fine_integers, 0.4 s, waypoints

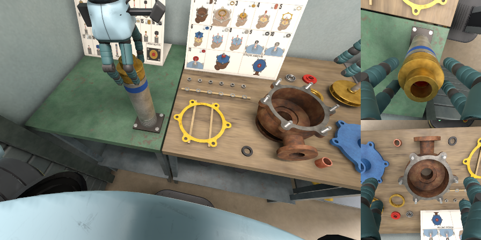R 402 -300 1120, 0 0 -100, 0 100 0, 112, tips 19 -66 131, 19 66 131, -19 66 131, -19 -66 131. L 372 186 1065, -1 0 -100, -98 -20 1, 59, tips 19 38 131, 19 -37 131, -19 -37 131, -19 38 131. Base. Camera 120 14 1287, 52 11 -85, 21 -98 0
40211,-29961,111998,0,-31395,-3,11170,1858,-6587,13115,1857,6572,13120,-1857,6572,13121,-1857,-6571,13121,37161,18617,106465,24342,-19792,-77,5860,1893,3755,13067,1857,-3725,13104,-1857,-3735,13094,-1857,3752,13111,0,0,0

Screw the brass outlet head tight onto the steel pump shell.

40222,-29952,112002,1,-31393,-7,11170,1858,-6583,13116,1857,6567,13123,-1857,6567,13123,-1857,-6567,13123,37101,18633,106485,26925,-16122,-81,5843,1892,3778,13068,1857,-3698,13104,-1857,-3798,13097,-1857,3813,13112,0,0,4
